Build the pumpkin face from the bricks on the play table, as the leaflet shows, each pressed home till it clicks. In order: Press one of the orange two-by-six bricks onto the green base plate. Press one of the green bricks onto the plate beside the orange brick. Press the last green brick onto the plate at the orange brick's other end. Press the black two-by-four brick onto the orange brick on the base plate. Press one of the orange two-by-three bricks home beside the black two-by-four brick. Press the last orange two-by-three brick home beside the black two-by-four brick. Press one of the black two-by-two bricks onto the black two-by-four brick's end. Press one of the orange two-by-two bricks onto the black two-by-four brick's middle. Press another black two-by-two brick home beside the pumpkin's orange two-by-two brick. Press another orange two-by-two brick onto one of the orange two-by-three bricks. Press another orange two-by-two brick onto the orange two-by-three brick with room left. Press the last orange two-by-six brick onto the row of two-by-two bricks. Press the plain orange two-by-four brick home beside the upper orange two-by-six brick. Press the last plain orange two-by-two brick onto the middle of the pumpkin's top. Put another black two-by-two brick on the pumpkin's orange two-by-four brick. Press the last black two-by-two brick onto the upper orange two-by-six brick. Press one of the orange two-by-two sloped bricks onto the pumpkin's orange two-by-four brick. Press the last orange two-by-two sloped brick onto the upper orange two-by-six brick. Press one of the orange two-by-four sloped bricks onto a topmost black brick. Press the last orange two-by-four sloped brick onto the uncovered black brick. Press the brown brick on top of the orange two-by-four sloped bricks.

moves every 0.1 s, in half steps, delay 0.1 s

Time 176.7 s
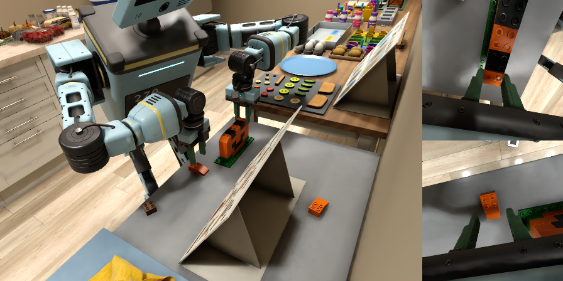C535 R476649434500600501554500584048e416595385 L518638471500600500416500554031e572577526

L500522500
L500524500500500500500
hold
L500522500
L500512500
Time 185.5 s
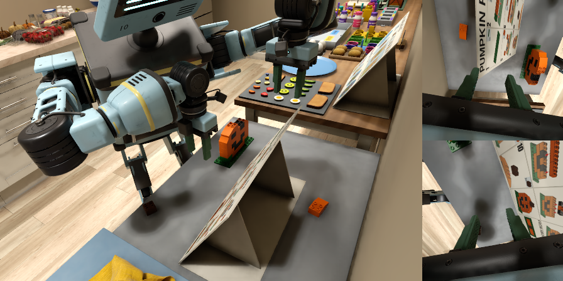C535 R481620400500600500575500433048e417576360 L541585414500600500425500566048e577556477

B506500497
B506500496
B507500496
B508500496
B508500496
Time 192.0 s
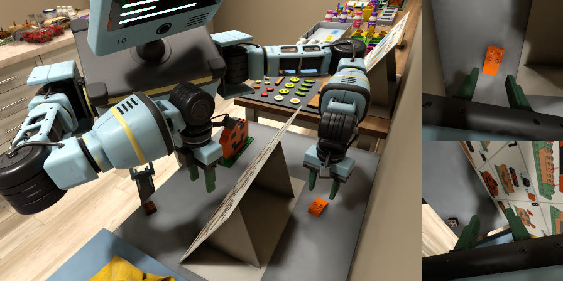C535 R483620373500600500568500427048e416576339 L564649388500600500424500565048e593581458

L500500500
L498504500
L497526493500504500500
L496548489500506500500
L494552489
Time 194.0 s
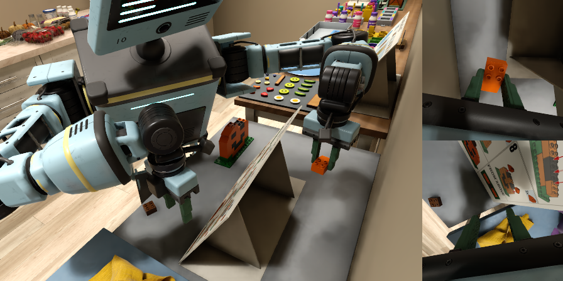C535 R471620352500600500568500427048e397577336 L559614386500600500426500567031e592569454

L462382512e487450478
L444392522e485448479
L422416533e483452477
L403444540
L391486538
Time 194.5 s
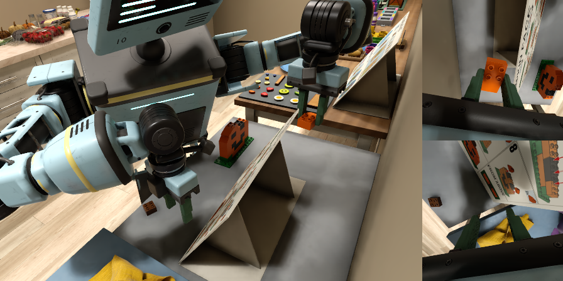C535 R471620352500600500568500427048e397578336 L546587390500600500426500567031e589558449

L386524531
L392558520e478482446
L404582508e475492438
L413598499e473506427
L422604494e470518420
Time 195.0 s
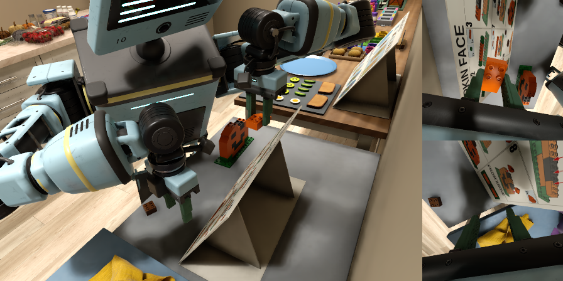C535 R471620352500600500568500427048e397577336 L516597397501600500426501567031e582552432

L432596492e469522424
L442584493
L456562495
L472540496
L488520498
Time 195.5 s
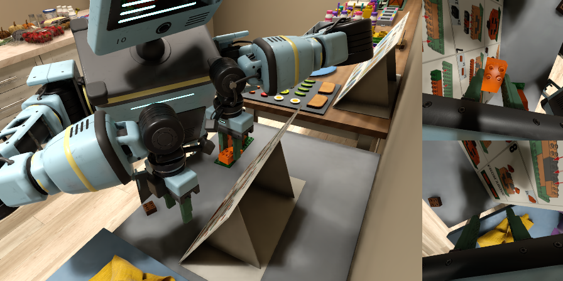C535 R471620352500600500568500427048e397577336 L502617395500600500426500567031e575557418

hold
hold
hold
B496500504
B484500515
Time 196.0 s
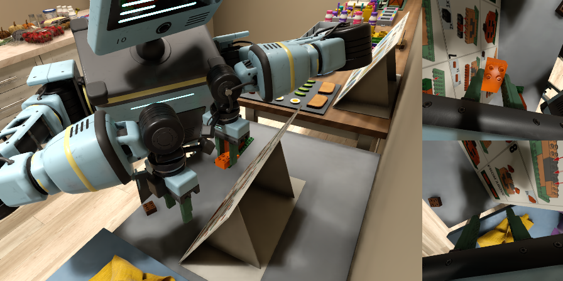C535 R471620352500600500568500427048e398577336 L500620395500600500426500567031e574558417

B468499530
B455498542
B448498548
L498498502 B449498546
B458499539
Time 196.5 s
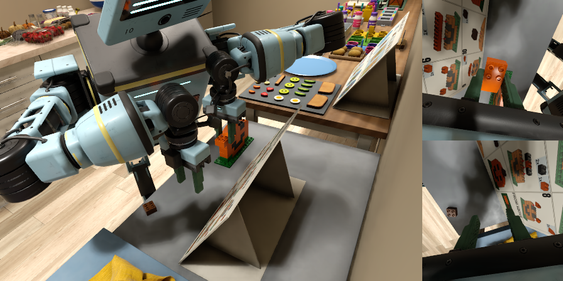C535 R477620379500600500578500438048e407577351 L499620425500600500417500555031e570558457

B473499525
B488500512
R503504492 B491504514
B482510529
B469515546
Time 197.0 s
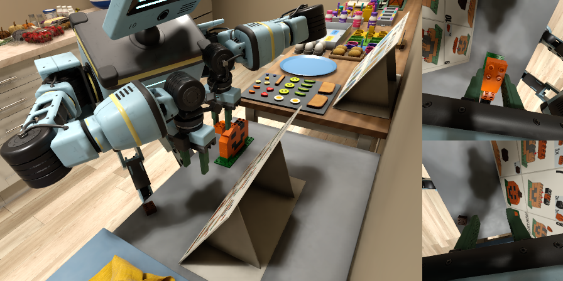C535 R482621391500600501583501444048e414577359 L500620439500600501412499548031e567558478

B462517554
L497498506 B463516552
B472512539
B486506520
hold
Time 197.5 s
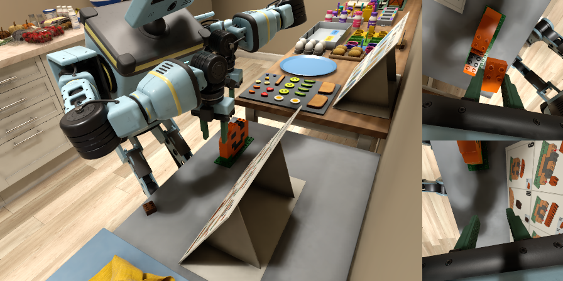C535 R492620419500600500591500458048e430577374 L503620469500600499406500534031e564558514

hold
hold
hold
hold
hold
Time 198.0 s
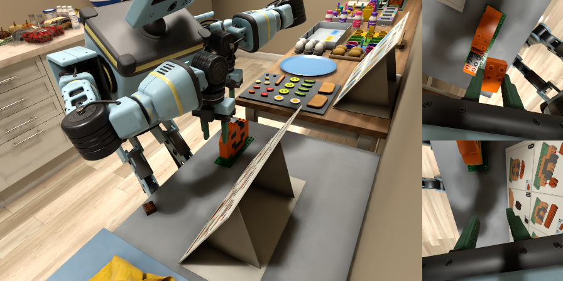C535 R492620418500600500591500458048e430577374 L503620468500600500406500534031e564558516

hold
R479510491500504500500 L515506496500508500500
R457522479500510500500 L529512492500516500500
R427538464500520500500 L541522486500526500500
R404548453500528500500 L545528485500530500500
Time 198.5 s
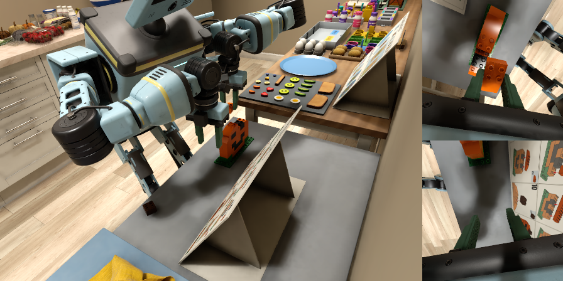C535 R486623415500600500588500453048e426579372 L507622467500600500409500541031e565560518

R390556449500536500500 L534528487500522500500
R387558446500542500500 L517522495500510498500
R385558446502544500500e353522494 L506514499
R387556446502542500500e353514508
R398554452500534500500e367514520
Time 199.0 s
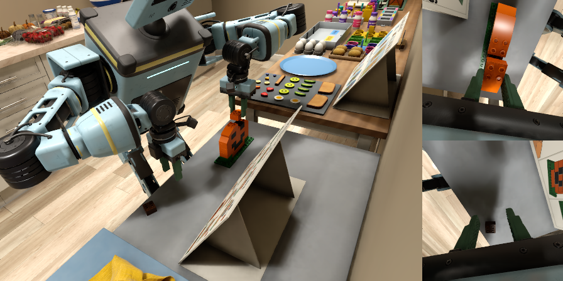C535 R453640399500600501563500423048e384588367 L513627465500600500415500553031e566566520

R411552458500526502500e387508525
R439544473500514502500
R468532485500506500500
R487518492
R496506497
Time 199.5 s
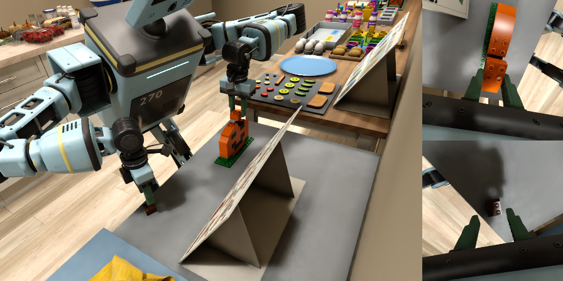C535 R439649393500600500553500415048e366589371 L513627465500600500415500553031e566566520

hold
hold
hold
hold
L500504498498502502500
L500510498
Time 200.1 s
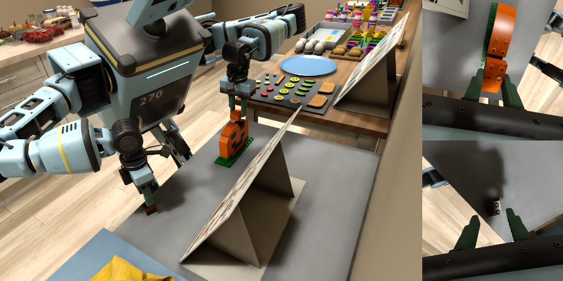C535 R439650393500600500553500415048e365589372 L513628465500600500416500554031e567566521

L502516500
L500520500
L498518498
L498516498
L498512498
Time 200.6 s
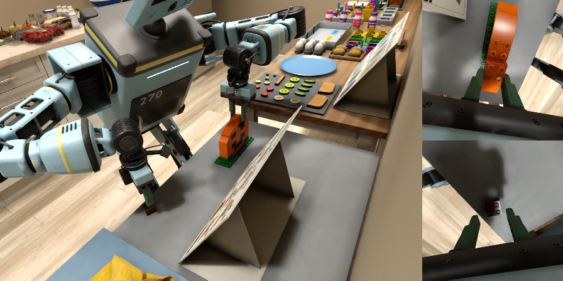C535 R439650393500600500553500415048e365589372 L513632465500600499416500554031e567568520

L500508500e497496495
L500504500
L500506500
L500514500
L500522500
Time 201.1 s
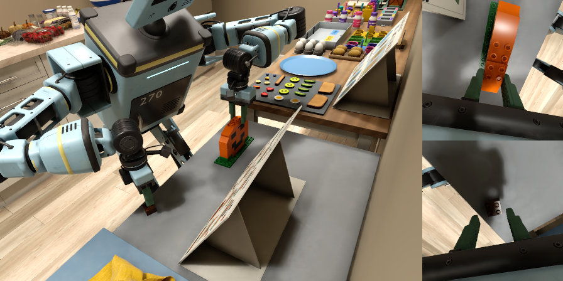C535 R439650393500600500553500415048e365589372 L513634465500600499416500554031e567569520

L500528500
L500530500
L500528500
hold
L500508502
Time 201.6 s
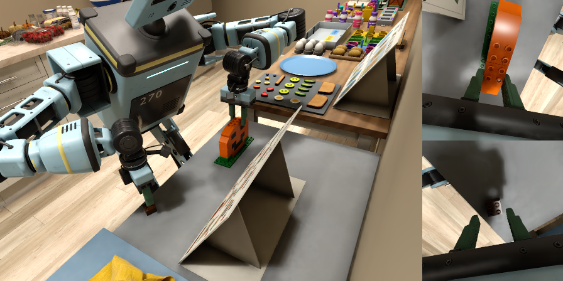C535 R439650393500600500553500415048e365589372 L513636465500600499416501554032e567570519

L500494502
L500492500
hold
hold
L500498500
R500504500
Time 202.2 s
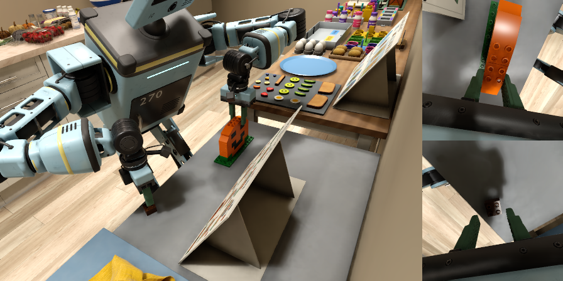C535 R439650393500600500553500415048e365589372 L513635465500600500416500554031e567570519

R500526498500502500500 L500500500
R498548498 L500504500500500500517
R498554498
R500546498500500500460
R500528498500500500460
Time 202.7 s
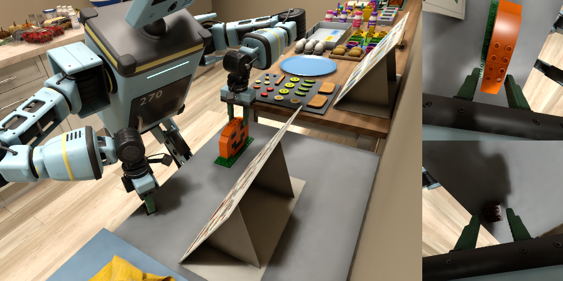C535 R439658392500600500552500415048e366593372 L513635465500600500416500554048e567570519

R500508500498500500460
hold
R500498502500500500500
R501482504
R511462510 L500498500
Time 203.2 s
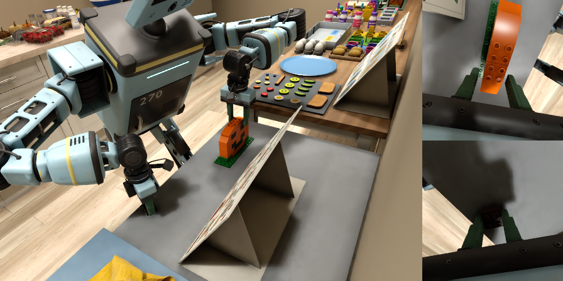C535 R439661392500600500552500415031e366594372 L513635465500600500416500554048e567570519

R535448534500496500500 L500482500
R562444558500492500500e589492475 L502460498
R578444573500488502500e623494474 L515436494
R583448579500486502500e635490480 L530426486
R583450581500484500500 L557464470
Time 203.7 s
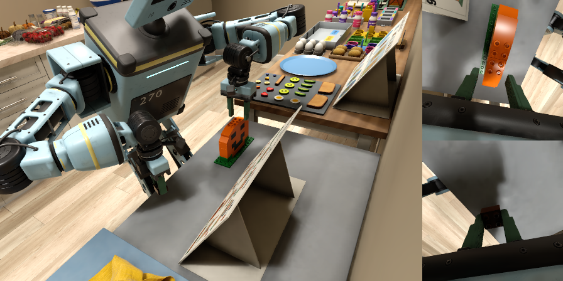C535 R453647405500600500558500418031e391591367 L515625464500600499416500554048e566564522

R585450580500482500500 L583512458
R587452582502482500500 L596548454e507532507
R585452582502482500500 L594558454e504528499
R583450581500480498500 L583556460
R583450581500480498500 L568548466
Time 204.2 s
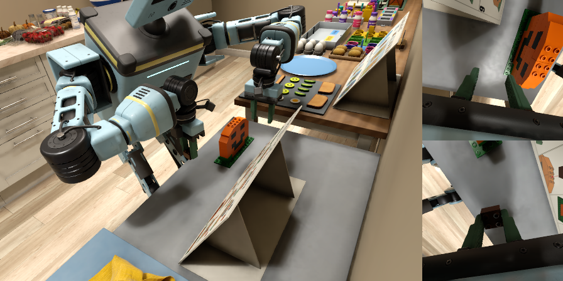C535 R473635425499600500569501427031e420587371 L535629454499600500416499554048e568569524

R585450582500482500500 L550534475
R587450582500482500500 L533522485
R585454582500484498500 L515510492
R581462579500486498500
R569496567500488498500
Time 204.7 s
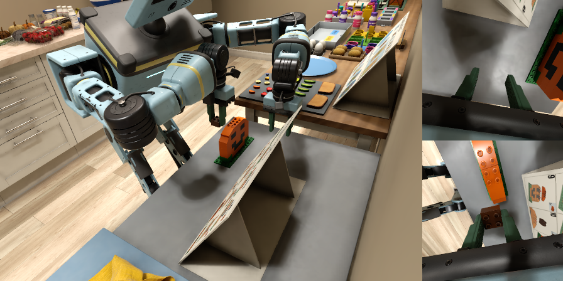C535 R496621447499600500580500440031e450579387 L547637448499600500416499554048e568574522

R551530548500492498500
R529544525
R509538505500498498500
R500524500
L500500500
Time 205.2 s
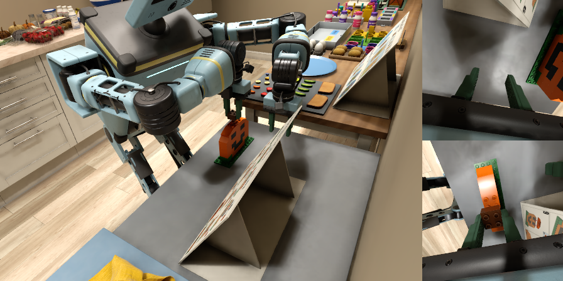C535 R508626458500600500584500446031e460581399 L547637448500600500416500554048e568574522

hold
hold
R500504498
R502508498500502502500
R502510498
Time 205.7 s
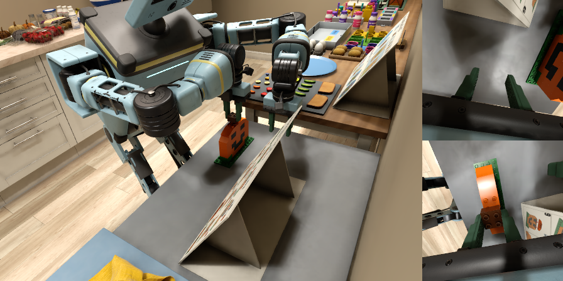C535 R508628457500600500584500445031e460582398 L547637448500600500416500554048e568574522

R502508500
R500506500
R500506500
R500512500
R500518500
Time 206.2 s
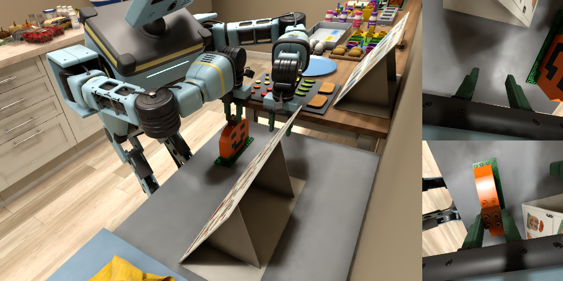C535 R508630457500600500584500445031e460583399 L547637448500600500416500554048e568574522

R500524500
R500524500
R500524500500500500500
R500522500
R500514500
R500504500e500492500
R500502500
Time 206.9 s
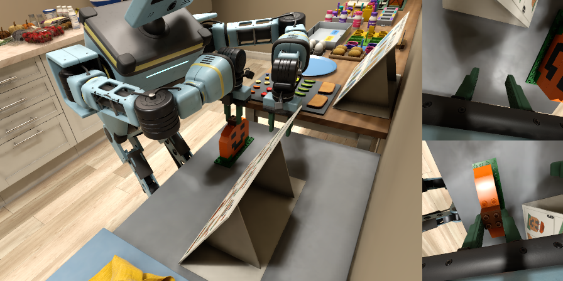C535 R508631457500600500584500445031e460583398 L547637448500600500416500554048e568574522

hold
hold
R500500500500500500517 L506486515
R500498500 L511468532
R500482500 L520444554
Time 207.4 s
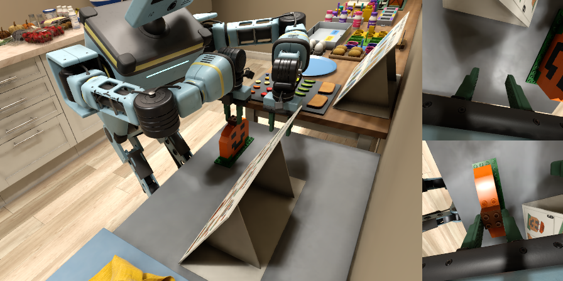C535 R508631457500600500584500445040e460582398 L547636449500600500416500554048e568573523

R495462495 L526428569
R473446476 L526424571e498470581
R451440452 L523434564
R434446431e433450435 L515452547
R427456422e418448431 L510468530
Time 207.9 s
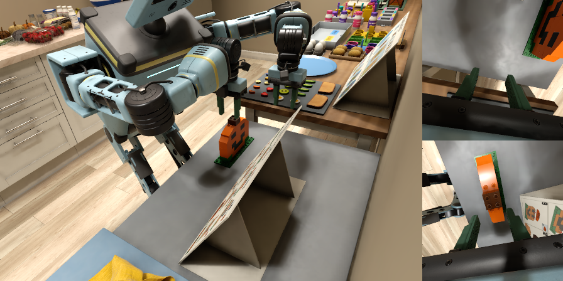C535 R501619451500600500584500445048e451574389 L553618467500600499416500554048e568567544

R430466429 L506484515
R440472440
R458484457
R472488471
R486494486
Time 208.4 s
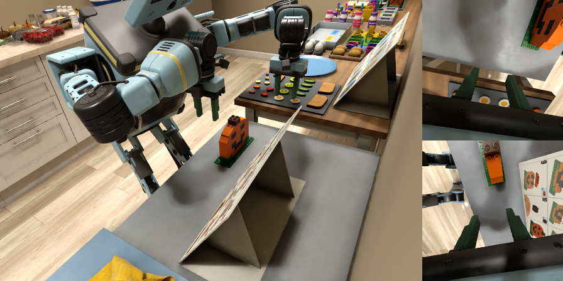C535 R486611435500600500584500445048e435570378 L554615470500600500416500554048e567566546

hold
hold
hold
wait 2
L498500498
hold
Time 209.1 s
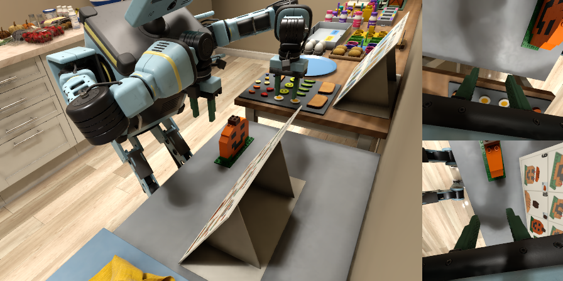C535 R484611434500600500584500445048e434570377 L554615470500600500416500554048e568566546

hold
hold
hold
hold
hold
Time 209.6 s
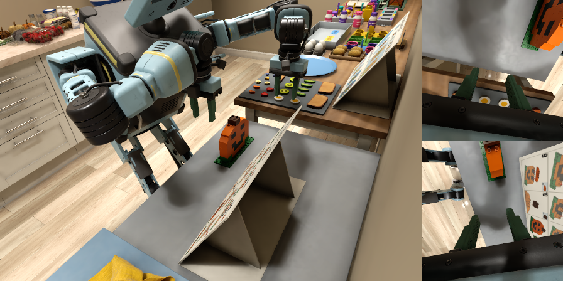C535 R485611434500600500584500445048e434570377 L554615470500600500416500554048e568566546

hold
hold
hold
hold
hold
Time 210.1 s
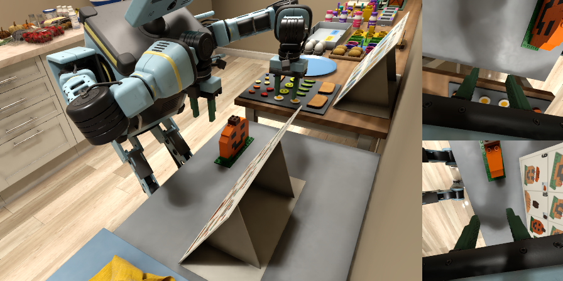C535 R485611434500600500584500445048e434570377 L554615470500600500416500554048e568566546

done
